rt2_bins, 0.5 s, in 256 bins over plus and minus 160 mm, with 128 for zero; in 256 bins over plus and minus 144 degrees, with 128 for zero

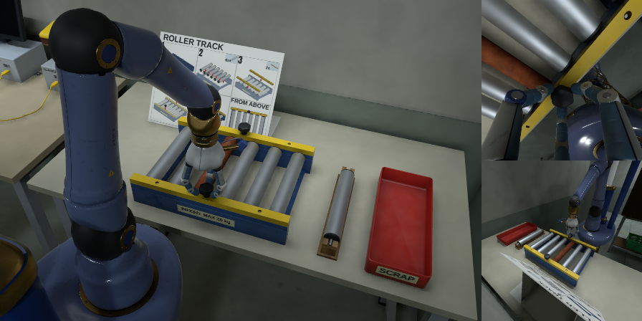R 345 -75 115, 0 0 -100, -99 -13 0, 33, tips 0 -23 147, 22 13 147, -22 13 147. Base. Camera -332 -387 841, 72 24 -65, 33 -94 2

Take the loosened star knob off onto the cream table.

0 128 128 128 128 128 138 228 128 144 122 113 120 120 143 119 119 128 128 128
